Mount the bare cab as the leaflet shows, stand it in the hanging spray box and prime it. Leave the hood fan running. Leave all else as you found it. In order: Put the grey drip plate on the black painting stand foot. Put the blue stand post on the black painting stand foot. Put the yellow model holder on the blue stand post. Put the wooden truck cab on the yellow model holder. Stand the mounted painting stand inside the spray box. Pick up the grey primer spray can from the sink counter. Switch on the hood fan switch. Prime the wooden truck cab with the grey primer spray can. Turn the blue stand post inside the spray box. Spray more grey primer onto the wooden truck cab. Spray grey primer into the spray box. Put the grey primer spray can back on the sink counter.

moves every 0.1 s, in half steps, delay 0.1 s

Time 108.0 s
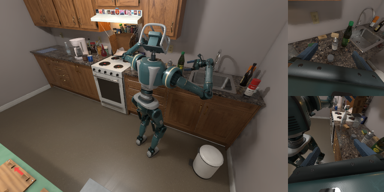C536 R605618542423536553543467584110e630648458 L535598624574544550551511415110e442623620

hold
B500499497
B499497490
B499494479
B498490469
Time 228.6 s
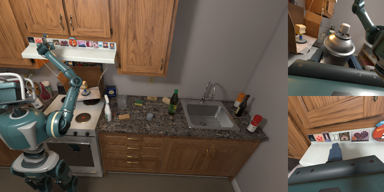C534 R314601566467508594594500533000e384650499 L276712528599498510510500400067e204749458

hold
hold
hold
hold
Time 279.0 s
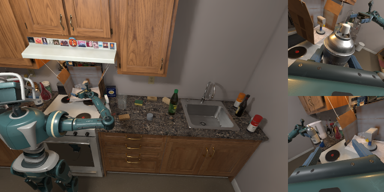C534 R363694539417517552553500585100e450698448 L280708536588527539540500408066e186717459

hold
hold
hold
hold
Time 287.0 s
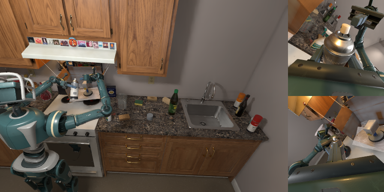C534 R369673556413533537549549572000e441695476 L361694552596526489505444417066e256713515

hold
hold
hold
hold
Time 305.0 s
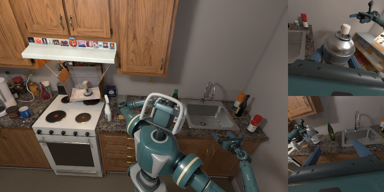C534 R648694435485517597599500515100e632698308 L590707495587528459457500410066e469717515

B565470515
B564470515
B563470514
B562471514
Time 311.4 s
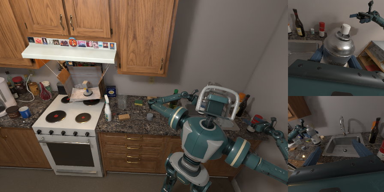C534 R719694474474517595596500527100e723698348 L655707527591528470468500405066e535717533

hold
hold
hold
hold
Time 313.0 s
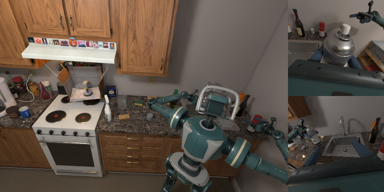C534 R719694474474517595596500527100e723698348 L655707527591528470468500405066e535717533

hold
hold
Le506516498
Le515534497
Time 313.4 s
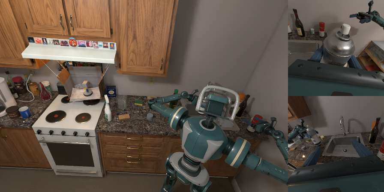C534 R719694474474517595596500527100e723698348 L655707527591528470468500405066e535717533

Le523550494
L500498500e529558492
Le534562489
L500498500e541564486
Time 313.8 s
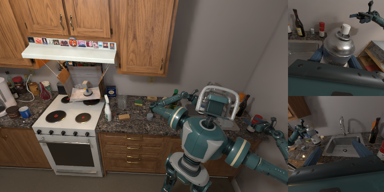C534 R719694474474517595596500527100e723699348 L655707527591528469468500405066e539726532

Le546562485
L500498500e538548488
hold
L500498500
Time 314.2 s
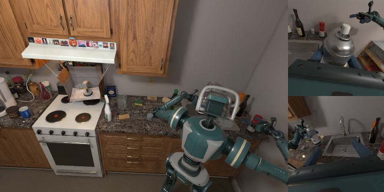C534 R719694474474517595596500527100e723699348 L655707527591528469468500405066e548739529

hold
hold
hold
hold
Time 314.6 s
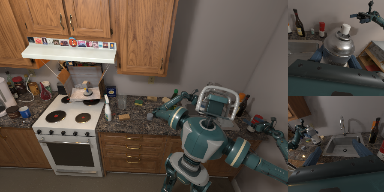C534 R719694474474517595596500527100e723699348 L655707527591528469468500405066e548739529

hold
hold
hold
hold
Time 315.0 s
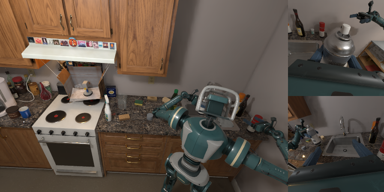C534 R719694474474517595596500527100e723699348 L655707527591528469468500405066e548739529

hold
hold
hold
hold
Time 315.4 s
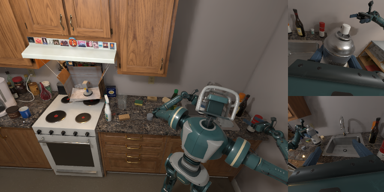C534 R719694474474517595596500527100e723699348 L655707527591528469468500405066e548739529

hold
hold
hold
hold
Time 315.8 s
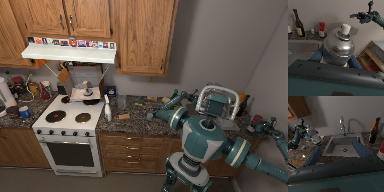C534 R719694474474517595596500527100e723699348 L655707527591528469468500405066e548739529

hold
hold
L500498500
hold
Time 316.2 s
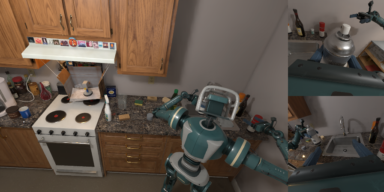C534 R719694474474517595596500527100e723699348 L655707527591528469468500405066e548739529

hold
hold
L483510507502494499500
L461524517503488501500
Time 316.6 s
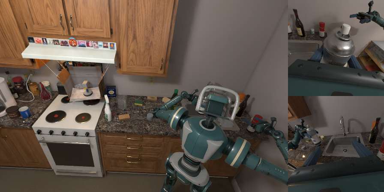C534 R719694474474517595596500527100e723699348 L655708527591527469468500405066e548739529

L437538529502482503500
L423546536502478503500e424520428
L415550539502472503500e433534410
L412550538501470504500
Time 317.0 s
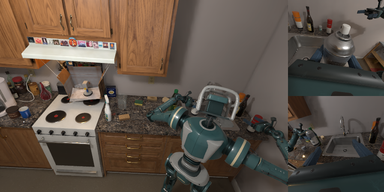C534 R719694474474517595596500527100e723698348 L641716534594529484482501402066e535741519

L410546538501468504500
L408546539502466503500
L409544541501464502500
L411540540499464503500
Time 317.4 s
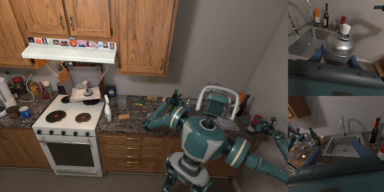C534 R719694474474517595596500527100e723698348 L621727542595532507507502400066e525749497

L415536539499462503500
L415536539499460503500
L420532538501462502500
L422530539500462500500
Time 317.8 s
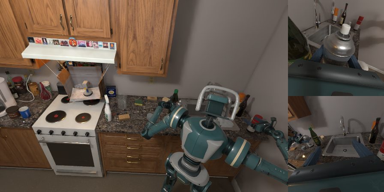C534 R719694474474517595596500527100e723698348 L603735550588533533534503406066e523754477

L426528541500462500500
L429526542500462500500
L433524541500462500500
L436522541500460500500
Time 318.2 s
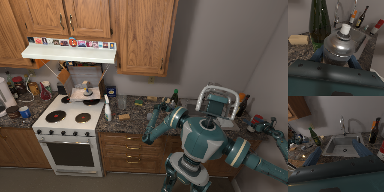C534 R719694474474517595596500527100e723698348 L587741559576533556558503419066e525756465

L442520542500462500500
L446518545501462497500
L447518546501462497500
L450518547502462499500
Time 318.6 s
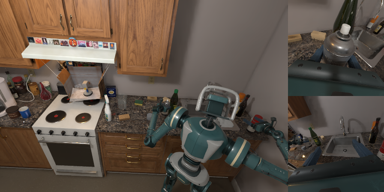C534 R719694474474517595596500527100e723698348 L575746568558533575579502438066e530759460

L454518549502462499500
L459516553502462496500
L464516554502462496500
L467516554503462498500
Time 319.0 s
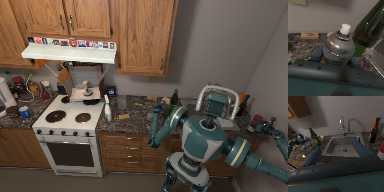C534 R719694474474517595596500527100e723698348 L565750579535531588593501462066e539765462

L472518548503468498500
L479520536503476498500
L489522520502486499500
L497524507
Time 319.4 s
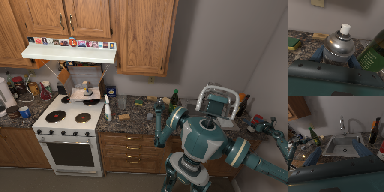C534 R719694474474517595596500527100e723698348 L560755589516529594599501483066e552771468

L501520502
L502516499
hold
L501502497
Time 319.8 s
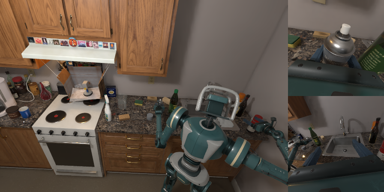C534 R719694474474517595596500527100e723698348 L560759589515529595599501484066e554771467

hold
L500504500
hold
L500504500498500501526
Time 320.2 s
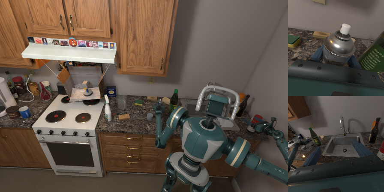C534 R719694474474517595596500527100e723698348 L560759589515529595599501484066e554771467

hold
L500502500500500500500
hold
hold
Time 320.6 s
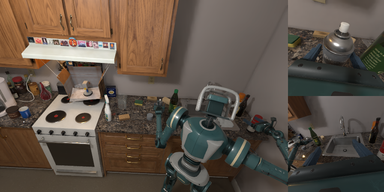C534 R719694474474517595596500527100e723698348 L560759589515529594599501484092e554771467

hold
hold
L498496489
L496492476500500500505
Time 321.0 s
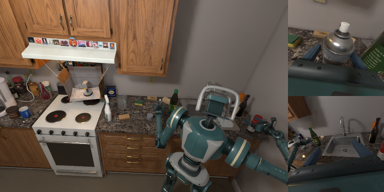C534 R719694474474517595596500527100e723698348 L560759589515529594599501484092e554771467

L493488458
L491484445500500500504
L492478435
L493472434500502500500
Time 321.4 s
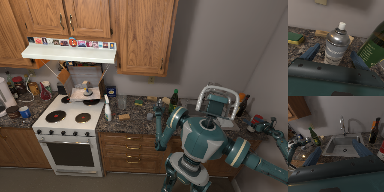C534 R719694474474517595596500527100e723698348 L558756579515529594599501484100e553770460

L498462433500508500500
L501450431500514500500
L504452439500514500500
L504460453500510500500
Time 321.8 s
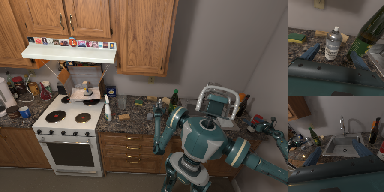C534 R719694474474517595596500527100e723698348 L557747564521529593597501477100e547765447

L505476475500506500500
L502492492
hold
hold
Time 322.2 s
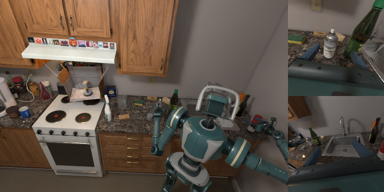C534 R719694474474517595596500527100e723698348 L558743560525529592597501474100e543762442

hold
hold
hold
hold
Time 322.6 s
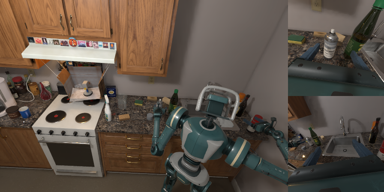C534 R719694474474517595596500527100e723698348 L558743560525529592597501474100e543762442

hold
hold
hold
hold
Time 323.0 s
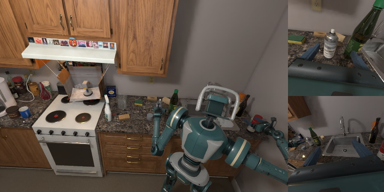C534 R719694474474517595596500527100e723698348 L558743560525529592597501474100e543762442

hold
hold
hold
hold
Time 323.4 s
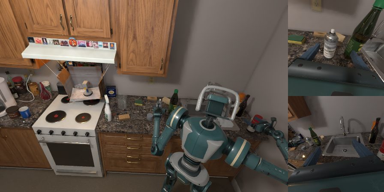C534 R719694474474517595596500527100e723698348 L558743560525529592597501474100e543762442

hold
hold
hold
hold
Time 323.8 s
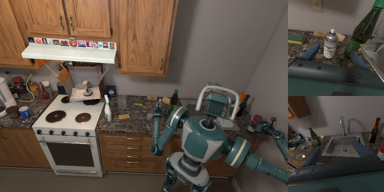C534 R719694474474517595596500527100e723698348 L558743560525529592597501474100e543762442

hold
hold
hold
hold
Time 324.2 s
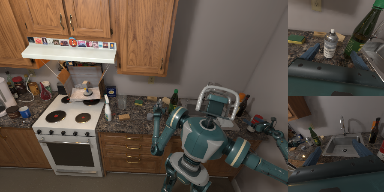C534 R719694474474517595596500527100e723698348 L558743560525529592597501474100e543762442

hold
hold
hold
hold
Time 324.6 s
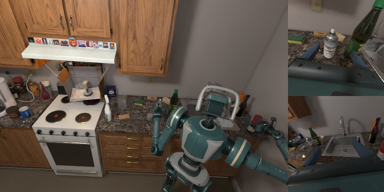C534 R719694474474517595596500527100e723698348 L558743560525529592597501474100e543762442

hold
hold
hold
hold
